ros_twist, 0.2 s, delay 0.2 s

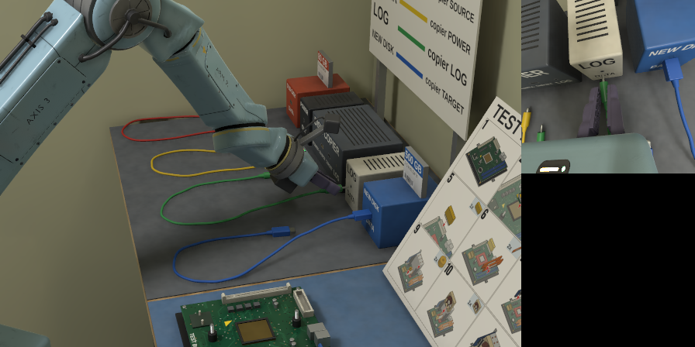R 583 -386 51, 46 -62 -64, -80 -60 0, 10. Camera -570 -725 723, 82 33 -47, 36 -93 -1

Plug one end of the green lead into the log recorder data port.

twist: {linear: {x: 0.014, y: -0.016, z: 0.000}, angular: {x: 0.00, y: 0.00, z: 0.00}}
gripper: {position: 0.000}
